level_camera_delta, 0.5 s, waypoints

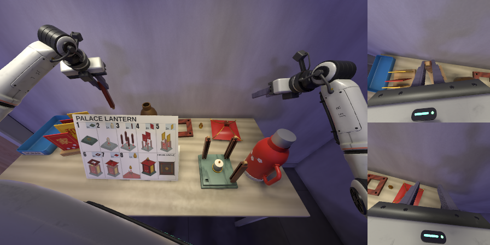R 371 322 505, -9 71 70, 99 0 13, 60. L -391 298 542, -16 83 54, 96 0 29, 19. Base. Camera 586, 0 71 71, 100 0 0

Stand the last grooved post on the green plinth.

R500500500 L534388480500534500481 B500500500
